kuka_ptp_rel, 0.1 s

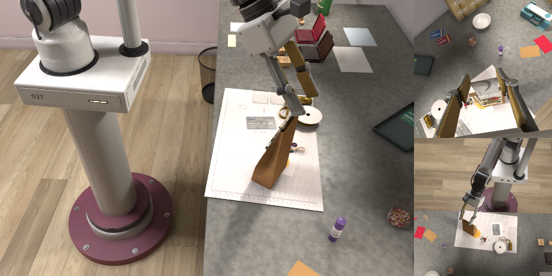R joints -67 27 95 -2 22 7, 293 626 1022, 25 54 -80, 88 -47 -4, 53. Camera 840 508 1444, -70 -9 -71, -12 99 0

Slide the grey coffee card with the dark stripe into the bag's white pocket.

PTP_REL {A1 -0.05, A2 0.08, A3 0.94, A4 -0.18, A5 -1.01, A6 0.22}
GRIP(48.9)
